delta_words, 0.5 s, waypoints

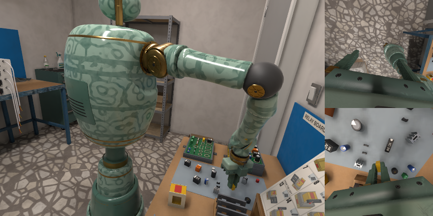R 329 507 572, 1 100 0, 98 -1 20, 11. L -305 114 1308, 0 100 -1, 77 -1 -64, 110. Base. Camera 554, 2 32 95, 100 -7 0

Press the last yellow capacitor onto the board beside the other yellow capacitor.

R left 12 up 23 away 102 cw 8 close 11 L left 1 B500500500
